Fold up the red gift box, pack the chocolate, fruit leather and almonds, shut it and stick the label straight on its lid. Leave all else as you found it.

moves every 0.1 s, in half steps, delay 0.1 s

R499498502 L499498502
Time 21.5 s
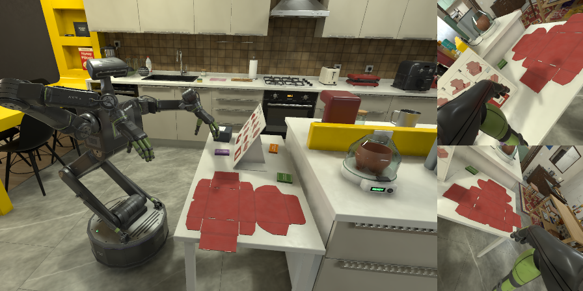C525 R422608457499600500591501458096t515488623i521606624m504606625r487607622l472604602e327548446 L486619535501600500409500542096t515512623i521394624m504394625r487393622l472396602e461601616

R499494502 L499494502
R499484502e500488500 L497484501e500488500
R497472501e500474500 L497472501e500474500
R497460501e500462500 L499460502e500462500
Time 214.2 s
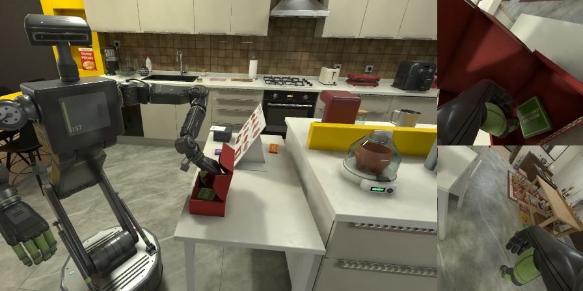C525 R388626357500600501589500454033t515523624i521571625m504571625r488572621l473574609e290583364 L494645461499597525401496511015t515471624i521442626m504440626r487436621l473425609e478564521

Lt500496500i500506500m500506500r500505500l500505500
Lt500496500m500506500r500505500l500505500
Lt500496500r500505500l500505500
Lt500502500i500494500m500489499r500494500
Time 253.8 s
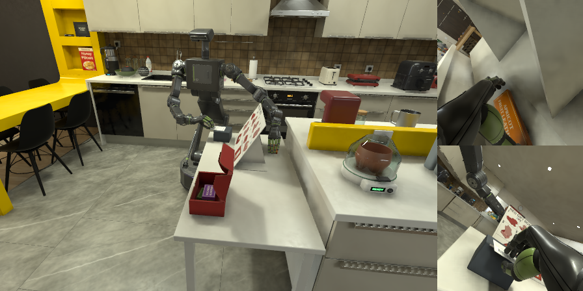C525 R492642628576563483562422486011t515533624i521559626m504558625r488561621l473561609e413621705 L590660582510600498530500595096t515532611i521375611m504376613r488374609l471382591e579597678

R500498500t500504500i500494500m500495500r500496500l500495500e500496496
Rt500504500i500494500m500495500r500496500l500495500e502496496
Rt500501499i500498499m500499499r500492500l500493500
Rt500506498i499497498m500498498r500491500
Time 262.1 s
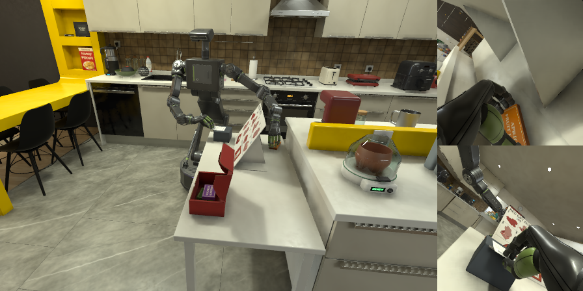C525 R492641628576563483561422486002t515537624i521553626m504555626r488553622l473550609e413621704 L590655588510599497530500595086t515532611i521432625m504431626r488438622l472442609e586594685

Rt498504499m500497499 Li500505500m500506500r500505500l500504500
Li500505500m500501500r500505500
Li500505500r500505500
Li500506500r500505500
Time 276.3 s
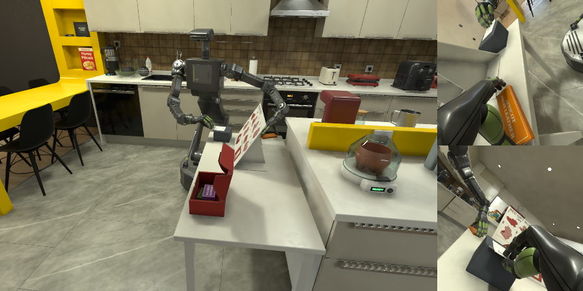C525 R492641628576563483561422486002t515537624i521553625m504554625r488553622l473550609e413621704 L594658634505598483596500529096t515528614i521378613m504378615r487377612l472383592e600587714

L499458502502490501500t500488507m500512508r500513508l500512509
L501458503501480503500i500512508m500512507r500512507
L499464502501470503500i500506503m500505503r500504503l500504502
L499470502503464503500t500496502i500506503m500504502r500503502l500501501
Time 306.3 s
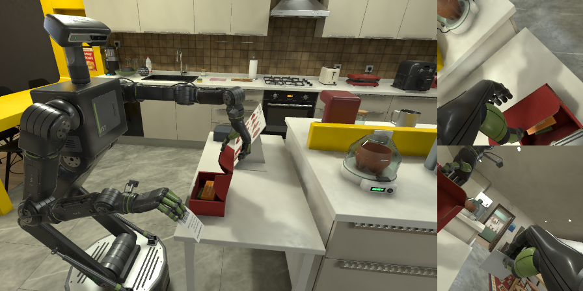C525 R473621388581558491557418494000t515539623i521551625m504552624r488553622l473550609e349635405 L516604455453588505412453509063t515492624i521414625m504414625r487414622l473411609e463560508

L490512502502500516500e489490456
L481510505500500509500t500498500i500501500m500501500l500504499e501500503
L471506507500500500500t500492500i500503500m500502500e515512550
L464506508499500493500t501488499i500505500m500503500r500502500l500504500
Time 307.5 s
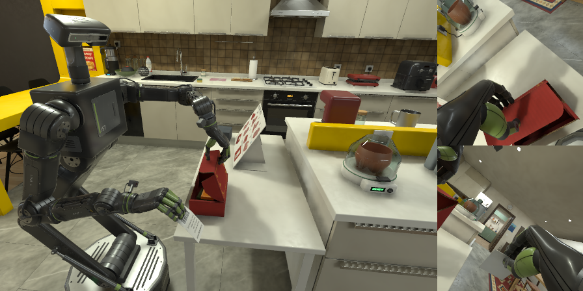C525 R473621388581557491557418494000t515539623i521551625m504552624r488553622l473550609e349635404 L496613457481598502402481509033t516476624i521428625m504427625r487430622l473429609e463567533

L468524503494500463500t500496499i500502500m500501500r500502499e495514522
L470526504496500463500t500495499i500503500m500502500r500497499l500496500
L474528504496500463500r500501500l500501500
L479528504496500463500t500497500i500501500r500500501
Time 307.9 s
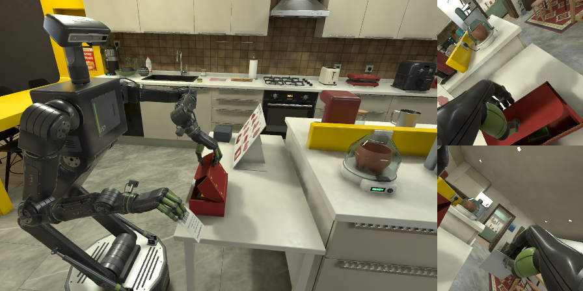C525 R473621388581557491557418494000t515539623i521551625m504552624r488553622l473550609e349635405 L491618457506600499401506509031t515475624i521430625m504428625r487431621l473429609e462569537

L481528503496500463500t500499500r501500500
L483530504497500462500t500498500r500501500
L484532502497500462500
L484532502497500462500
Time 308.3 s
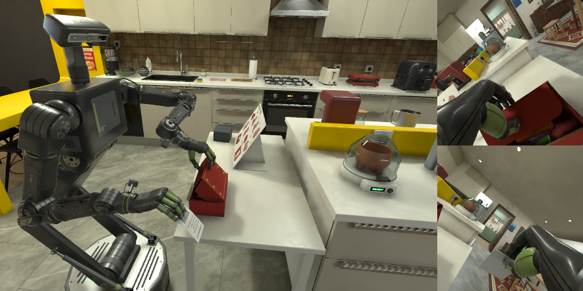C525 R473620388581557491557418494000t515539623i521551625m504552624r488553622l473550609e349635405 L487624458536593496407536509030t516475624i521430625m504430625r488431622l473431609e461578536

L484532502497500462500t500499500e495534476
L484534502497500462500t500501500e494534473
L486538503497500462500m500499500
L486540503497500466500i500499500e482556477
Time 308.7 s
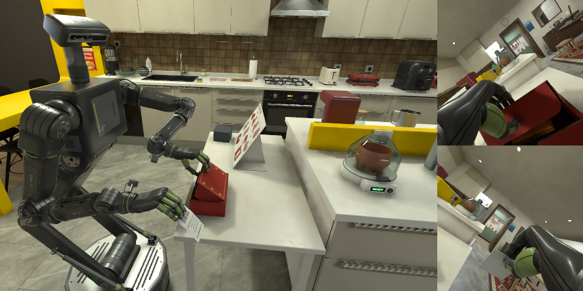C525 R473620388581557491557418494000t515539623i521551625m504552624r488553622l473550609e349635405 L485629458558581494419558508029t515474624i521430625m504430625r487432622l473431609e460583532

L487532501499500478500t500503500i500498500m500498500r500499500l499498500e481550488
L488522501t500505501i500496500m500497500r500495500l499494500e484538497
L495508502501498512500t500507501i500495500m500496500r500494500l500491500e490520513
L497498503505498528500t500506501m500496500r500494500
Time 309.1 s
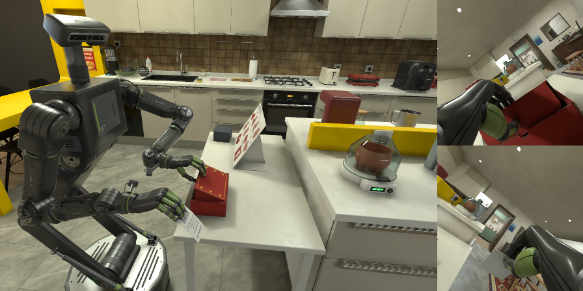C525 R473621388581557491557418494000t515539623i521551625m504552624r488553622l473550609e349635405 L482635458570571492430571507034t515477624i521428625m504427625r487429622l472428609e456593530

L497492501506500535500i500498500
L497492501504500537500t500506500i500495500m500494500r500494500l500494500
L497492503504500537500t500507500i500492500m500492500r500493500
L495494502503500532500t500505500i500493500m500493500l500495500e506480511
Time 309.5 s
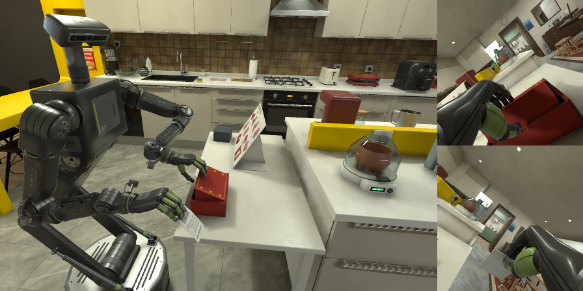C525 R473620388581557491557418494000t515539623i521551625m504552624r488553622l473550609e349635405 L480635458549587495413549508050t515485625i521421625m504420625r487421622l473419609e456591535

L495494502504500530500i499495500m500497500
L496496500502500529500i499499500m500501500
L493504501503500528500
L493514501502500525500i500502501m500504501
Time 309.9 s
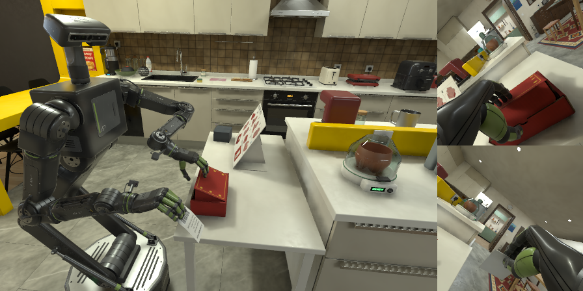C525 R473621388581557491557418494000t515539623i521551625m504552624r488553622l473550609e349635405 L479634458528596497404528509059t515489625i521415625m504414625r487417622l473415609e457588536

L493526501502500520500i500503500m500505500
L493534501503500514500m500505500
L495530502501500507500m500505500e497508501
L495524502500500504500m500504500e497506501
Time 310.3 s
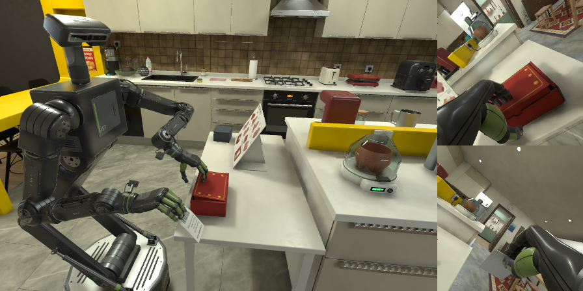C525 R473621388581557491557418494000t515539623i521551625m504552624r488553622l473550609e349635405 L477640458515599499402515509057t515489625i520417625m504416625r487417622l473415609e457590537

L497518501e497506501
L497514501499500502500
L497510501
hold
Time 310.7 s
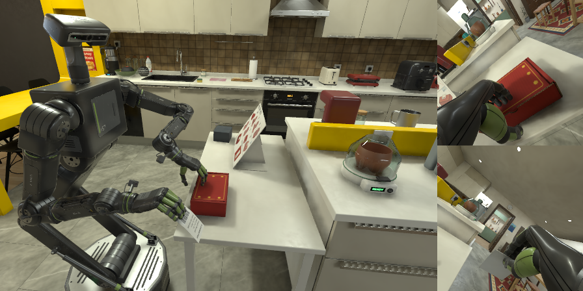C525 R473620388581557491557418494000t515539623i521551625m504552624r488553622l473550609e349635405 L477643458514599499401514509055t515489625i520418625m504419625r487417622l473415609e456591537

hold
L497492501t500495500i501505500m500505501r500505500l500504500
L499476502501502503500t500489500i501511500m500510501r500511500l500510500
L507464505499508502500t500497500i500502500m500501500r500506500l500506500
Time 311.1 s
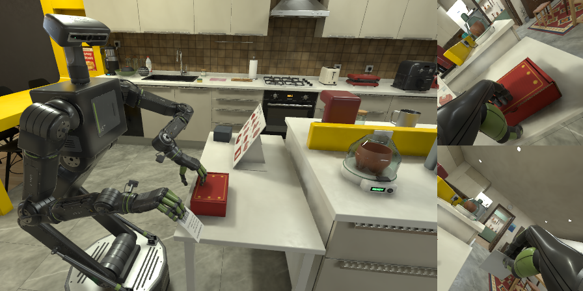C525 R473621388581557491557418494000t515539623i521551625m504552624r488553622l473550609e349635405 L477641459513599499401514510045t515484625i521423625m504424626r487422622l473420609e456590537

L509462508501516503500t501491499i500504500m500501499r500506500l500506500
L516472509501526503500t500497500i500504500m500504500
L519484512503534503500t500496500m500505500e500464546
L522488514503536503500t500501500i499500500m500499500e497462547
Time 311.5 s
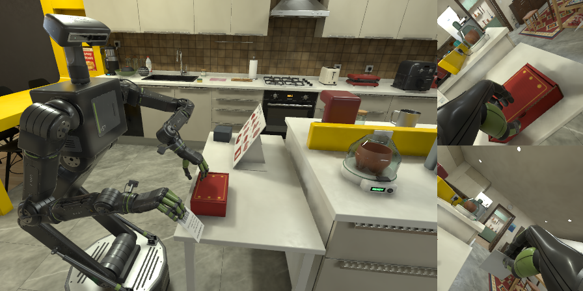C525 R473621388581557491557418494000t515539623i521551625m504552624r488553622l473550609e349635405 L479636460511599498404511524036t515478624i521428625m504427625r487428622l473426609e457585542

L520488513501534503500t500492499i500503500m500501500e494466543
Re495496481 L511492509502522501500t500499500i500500501m500501500e495482526
Re491492461 L503496503500508500500t500495499i500503499m500503499
Re491490457 Lt500503500i500500499m500501500
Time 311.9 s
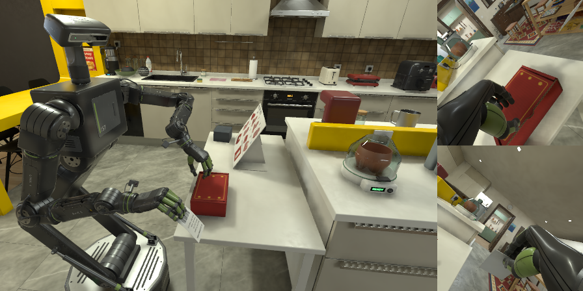C525 R473621389581558491557418494000t515539623i521551625m504552624r488553622l473550609e349635403 L482634462510600498411509544031t515474624i521429626m504428625r487428622l473426609e456579550

Re492490457 Li500499500
Re494490458 Li500499501
Re494488458
Re496486459
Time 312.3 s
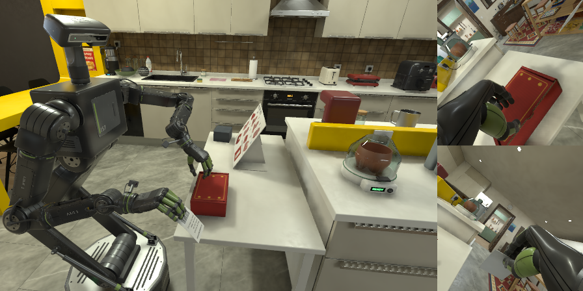C525 R473621388581557491557418494000t515539623i521551625m504552624r488553622l473550609e347633394 L483634462510600497410510543033t515477624i521429626m504429625r487428622l473426609e456579550

R498498499e498486460
Re499484458
Re500482454
Re502478451
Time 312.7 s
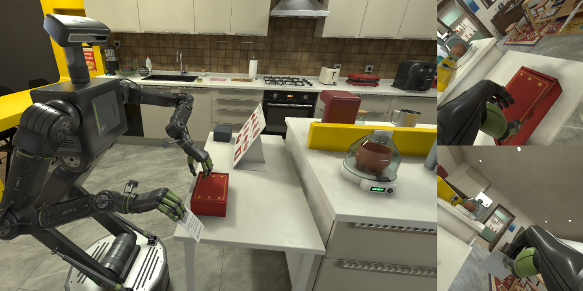C525 R473621388581557491557418494000t515539623i521551625m504552624r488553622l473550609e346630385 L483634462510600497410510543033t515477624i521429626m504429625r487428622l473426609e456579550

Re504476447
R500498509e508484462 L505496504502508501500
R503498523499500497500e509500493 L513494510504522502500
R508496543499498497500e515516522 L520490515503534503500
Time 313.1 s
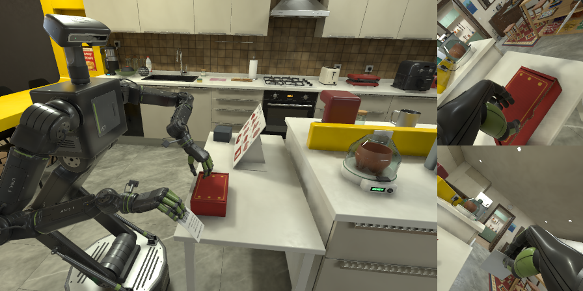C525 R473621390582557491557418494000t515539623i521551625m504552624r488553622l473550609e348626375 L484634463509600498414508550033t515477624i521429626m504429625r487428622l473426609e456577552

R512496562499498497500e519528541 L520488515501538503500
R514498574500498496500e522532553 L521488516501536503500
R513498575500498496500 L521488516503536503500
R513498575500496496500 L520488513503536503500
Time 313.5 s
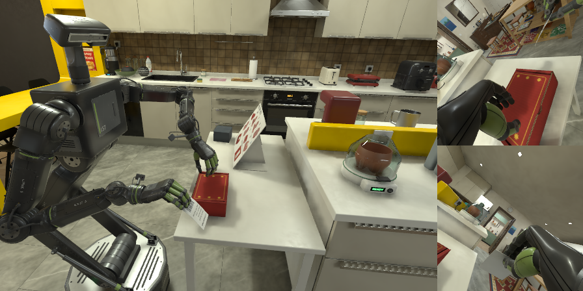C525 R476621403583555492555417495000t515539623i521551625m504552624r488553622l473550609e351631383 L488632466506600498428506569033t515477624i521429626m504429625r487428622l473426609e454572557

R513498575500496496500 L520488513503536503500
R513500575500496496500e520520559 L520488513501538503500
R513498575500496496500e524514539 L520488513502538501500
R513498575501498494500e532510523 L520488513504536502500
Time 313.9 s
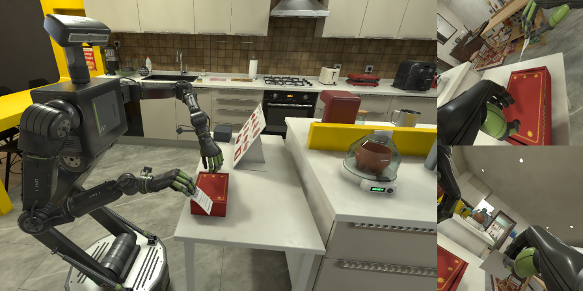C525 R479620421585552494552415497000t515539623i521551625m504552624r488553622l473550609e357637398 L493630469503600499453503588033t515477624i521429626m504429625r487428622l473426609e454564559

R514498574501498494500e536508513 L521488511503536503500
R513500571500496496500e540508509 L521488511503538503500
R512498573500496496500e546506505 L519488511503538503500
R512498573500498496500e551506503 L518488510504538502500
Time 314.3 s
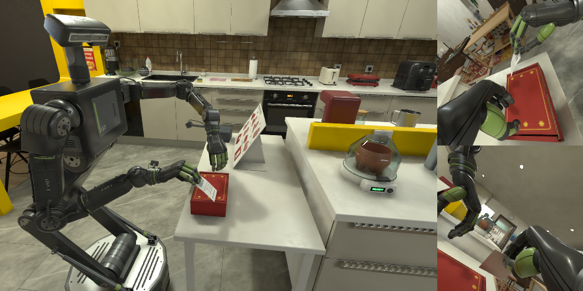C525 R482621435587549495549413497000t515539623i521551625m504552624r488553622l473550609e363638400 L498628471501600500475500597033t515477624i521429626m504429625r487428622l473426609e455564558

R512498573500498496500e557504505 L518488510504538502500
R511498566500496496500e555502504 L516488509501534503500
R509498554500498496500e549500502 L514490508501528503500
R504498535499498497500e535498500 L508492506502518501500
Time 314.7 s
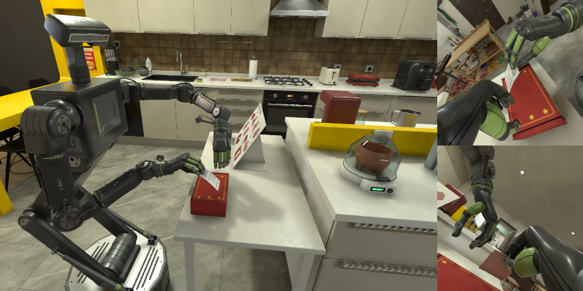C525 R485620450589546496546411498000t515539623i521551625m504552624r488553622l473550609e374639402 L502626474499600502501498600033t515477624i521429626m504429625r487428622l473426609e457567553

R501498513e515498500
Re504500500 L498496499500502500500
hold
R498498499
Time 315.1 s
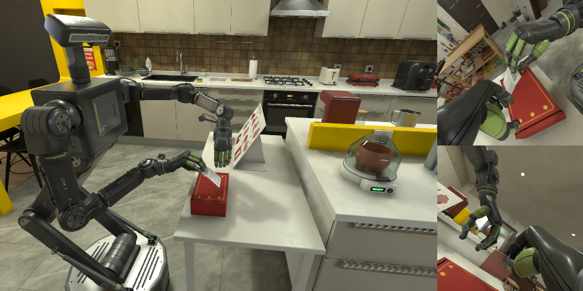C525 R485620453589545497545411499000t515539623i521551625m504552624r488553622l473550609e379639402 L503625475499600502507498600033t515477624i521429626m504429625r487428622l473426609e458567551

hold
hold
L497498497501500498500
R496498500
L499498497
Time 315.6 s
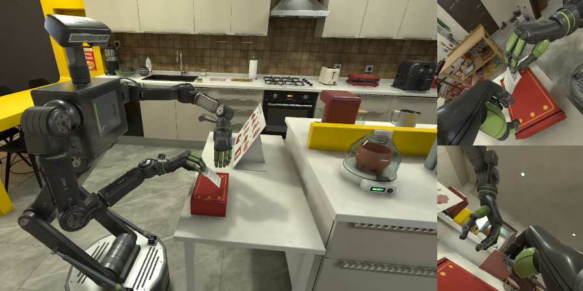C525 R485620454589545497545411499000t515539623i521551625m504552624r488553622l473550609e379639402 L502625474499600502507498600033t515477624i521429626m504429625r487428622l473426609e458567551

hold
hold
R502510495502498501500 L499500493
R506524492 L498504484500498500500
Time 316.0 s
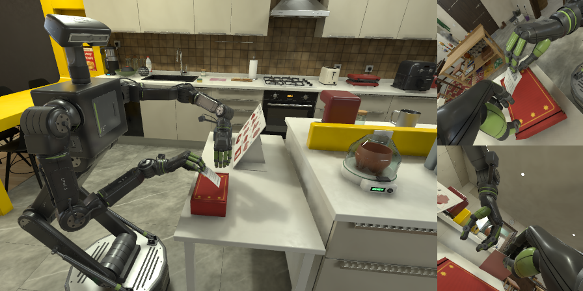C525 R485621454589545497545411499000t515539623i521551625m504552624r488553622l473550609e378639401 L503625474500600503507497600033t515477624i521429626m504429625r487428622l473426609e458568550

R508530492501496498500 L498506475
R505530493 L497506472
R497524497500498500500 L496506470
R489518500 L495506472e508498477
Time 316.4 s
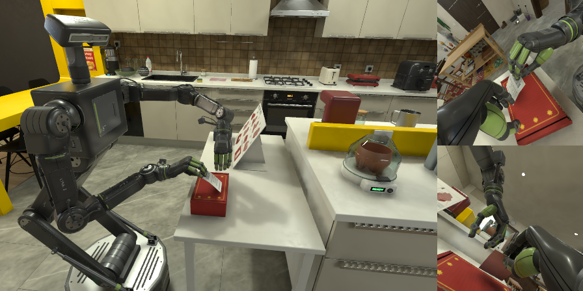C525 R487626452589545499545411499000t515539623i521551625m504552624r488553622l473550609e379638399 L503627470499600503506498600033t515477624i521429626m504429625r487428622l473426609e459568548

R485514500 L493506471
R486514498 L495504472
R489514500 L495508472
R491512500 L497508472
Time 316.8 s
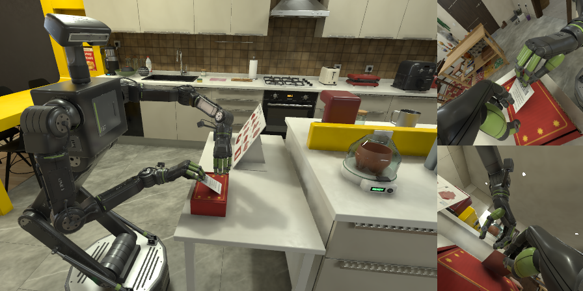C525 R485630452589545500545411500000t515539623i521551625m504552624r488553622l473550609e377638398 L502628463499600503506498600033t515477624i521429626m504429625r487428622l473426609e460569543

R491510500 L495508472
R492510499 L494508473
R494512499 L494508473
R494510499 L496510474
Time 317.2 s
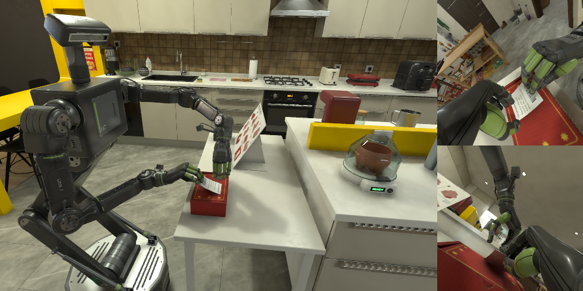C525 R483633452589545500545411499000t515539623i521551625m504552624r488553622l473550609e375638398 L502631457499600503506497600033t515477624i521429626m504429625r487428622l473426609e461570538

R494508499 L494520473
R496504500 L494530478
L496532485e502514481
L499528493
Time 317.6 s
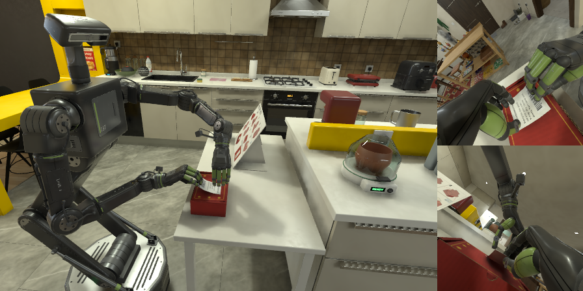C525 R482635452589545500545411499000t515539623i521551625m504552624r488553622l473550609e375638397 L501636452499600503506497600033t515477624i521429626m504429625r487428622l473426609e462574532

L499526497
L498524499
L497518501
Rt502503499 L498520504
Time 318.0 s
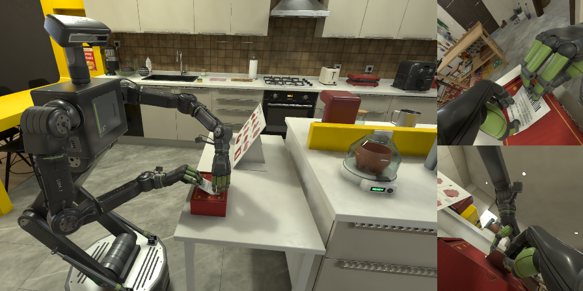C525 R482635452589545499545411499000t515539623i521551625m504551624r488553622l473550609e375638397 L501641451499600502506498600031t515477624i521431625m504430624r487428622l473426609e462576531

Li500497500
Lm500497502
Rt501504499 Li500496501
Lt500501501i500496501m500496502
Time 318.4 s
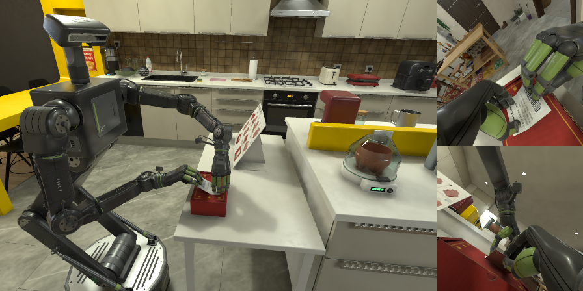C525 R482635452589545499545411499000t515538623i521551625m504551624r488553622l473550609e375638397 L501641450500600501506499600030t515477624i521431624m504431624r487428622l473426609e462576531

Rt501503500i500499500 Li500495502
Rt500501500m500499500 Lm500495503
R498496499t500499500i500501500m500501500r500501500l500501500 L498520505i500494501m500495503
R500494500t500497500i500503500m500503500r500504500l500504500 Lt499502500m500494503
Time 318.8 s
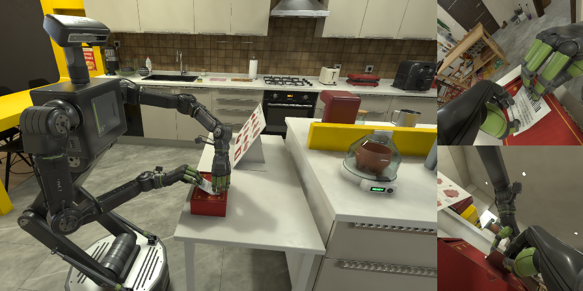C525 R482635452589545500545411499000t515538624i521552625m504551624r488553622l473550609e375638397 L501641450500600501506499600030t515476625i521431625m504431624r487428622l473426609e462576531

R500494500t500495499i500506500m500506500r500506500l500505500 Li500493501
R500494500t500493500i500509500m500509501r500509500l500511500
R498494499t501493500i500508500m500508501 Lm500493503
R498492499 Lt499502500
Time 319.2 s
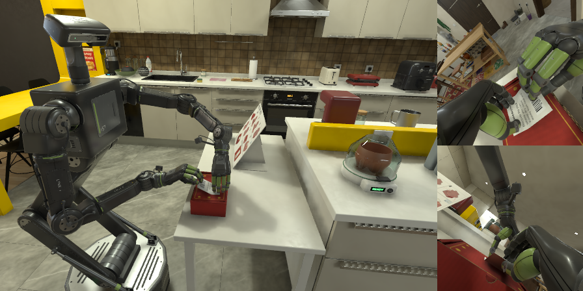C525 R482634453589545499545411500014t515530624i521559625m504559624r488561621l473558609e375638397 L501641450500600501506499600031t515477624i521430625m504431624r487428622l473426609e462576531

R498494499t501498500l500505500 Li500493501m500492503
R498494499
Lm499492503
Rt500502499
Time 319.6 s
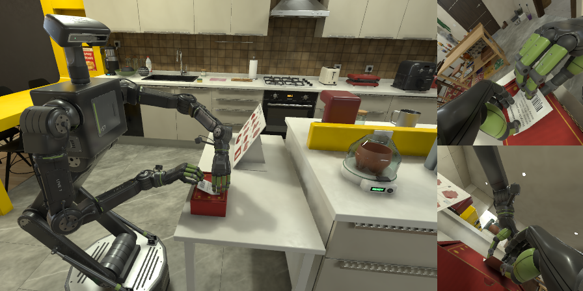C525 R482633453589545499545411499022t515525625i521562625m504562625r488563621l473565609e375638397 L501641451500600501506499600033t515478624i521430625m504430625r487428622l473426609e462576531

Rt500503499 Lm499492503
Li500493501m499491504
Rt500504499 Lt500501501
hold
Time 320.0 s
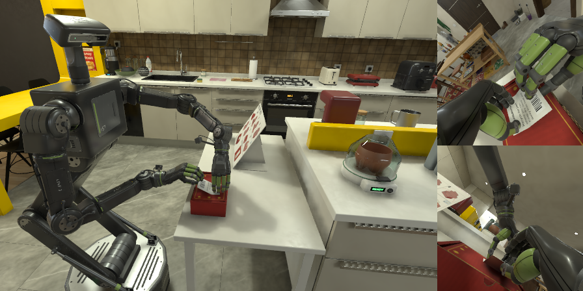C525 R482633453589545500545411500021t515526624i521562625m504562625r488563621l473565609e375638397 L501641451500600501506499600033t515478624i521429625m504430625r487428622l473426609e462576532

R496496498501500507500t500504500
R492496499501500513500 Lm500490504
R487494499500500515500 Li500496501
R487496499500500515500t500502500 Li500497501
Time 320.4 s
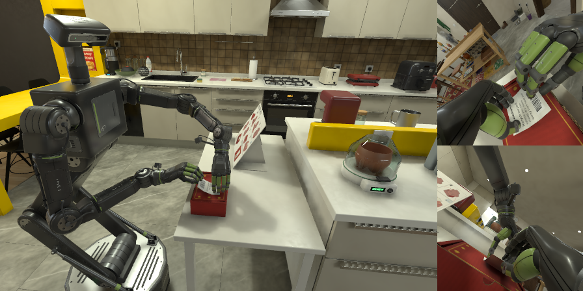C525 R481633453586550500550414499017t515530624i521562625m504562625r488563621l473565609e373638398 L501641451500600501506499600034t515478625i521427626m504430625r487428622l473426609e462576531

R491496500501500513500 Lt500501500m499490504
R492496499501500513500e502498496 Li500498500m499489503
R493498497500500511500e507496488 Lt501500499
Re506498492 Li501499500
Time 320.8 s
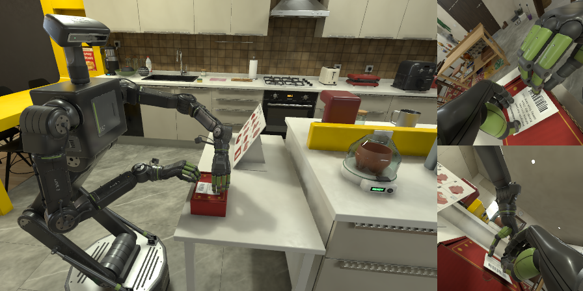C525 R478632453581559500559419499016t515531624i521562625m504562625r488563621l473565609e372639399 L501641451500600500506500600035t514478625i521427626m504430625r487428622l473426609e462576532

hold
Li501500500m500488504
hold
Li500501500
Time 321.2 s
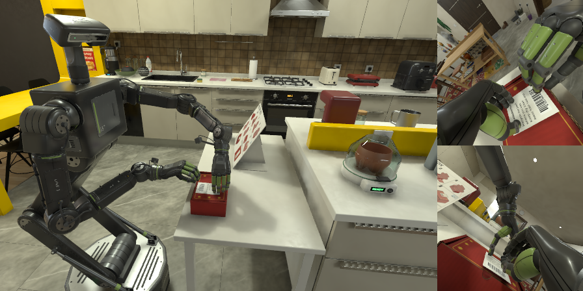C525 R478632453580560500560420500016t515531624i521562625m504562625r488563621l473565609e372638398 L501641451500600500505500600034t515478624i521427625m504430625r487428622l473426609e462576532

hold
R503500499 Li500502500m499487504
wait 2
Li500503500
Lm499486504
R501500498t500495500i500504500m500505500r500505500l499504500 Li500504500
R485496489502506505500t500492500i500507500m500508500r500508500l499508500 L497516503
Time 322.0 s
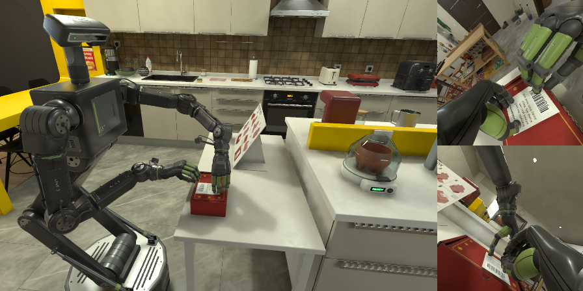C525 R478632453580560500560420500016t515531624i521563625m504562625r488563621l473565609e373638398 L501641451500600500505500600034t515478624i521427626m504430625r487428622l473426609e462576532

R467492475501510512500 L498508504i500504500m499486504
R468488453500506515500 L498500504i500504500
R479488432500496515500l500501500e490484432 L497490503i500501500m500487504
R490488419500492515500e501474407 L496484500i500499500
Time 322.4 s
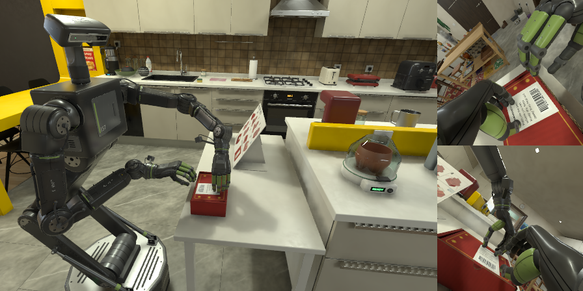C525 R472631443574567498567426498031t515524624i521569625m504570625r488571622l472573609e368637391 L501640451500600502506498600037t515478624i521431626m503420628r487428622l473426609e462575532

R494486414500492515500e504464401 L492480499i500498499m500495501
R498486410500494515500e505454399 L485484500m500507498
R501486402501496513500e504444395 L476494505i500499500m500511497
R505488399501498513500e502434396 L473498506m501511497
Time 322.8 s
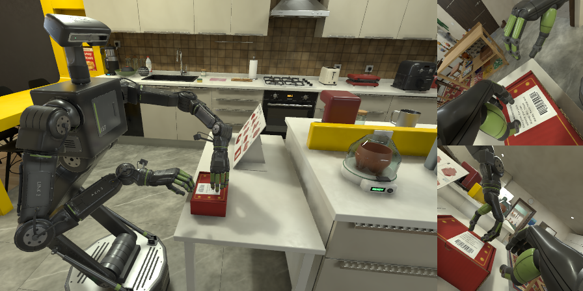C525 R472629426567574501574433501031t515524624i521569625m504570625r488571622l472573609e369630375 L499638451499600503506497600038t515478624i521430625m503421628r487428622l473426609e462574533

R505488398500498515500 L474498504
R508488397500498515500 L475498502
R506488400501498513500 L474500504
R504490432 L481510505
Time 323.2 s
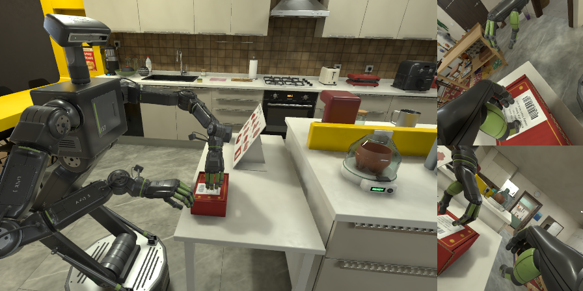C525 R473627402557582503582443503031t515524624i521569625m504570625r488571622l472573609e368608349 L493638452499600503506497600034t515478624i521429625m504429626r487428622l473426609e461573537

R500494474498500504500 L490520502
R499498497 L497524503e501506492
L498520504e501504494
L498514504e500508496
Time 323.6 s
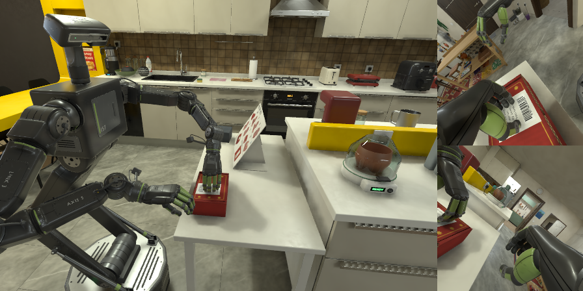C525 R474627398556583503583444504031t515524624i521569625m504570625r488571622l472573609e368604346 L492641451499600502506498600033t515478624i521429625m505430625r487428622l473426609e461574537

Lm499499501
hold
Lm499498501
Li500499500
Li500498501m499497502
hold
Lm500496502
Lm500496502
